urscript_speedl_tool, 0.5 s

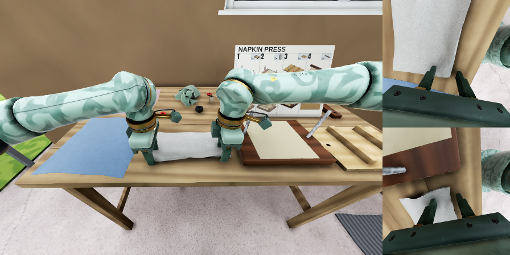R 102 333 262, 0 100 -1, 1 -1 -100, 48. L -122 334 250, 0 100 -1, 3 -1 -100, 48. Base. Head -3 41. Camera 360, 0 66 75, 100 0 0

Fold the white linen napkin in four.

speedl(in_tool([0.000, 0.004, 0.015, 0.00, 0.00, 0.00]), a=5) # right
rq_move(150) # right
speedl(in_tool([0.000, 0.003, 0.017, 0.00, 0.00, 0.00]), a=5) # left
rq_move(150) # left
set_base([0.000, 0.000, 0.000])
set_head([0.00, 0.00])
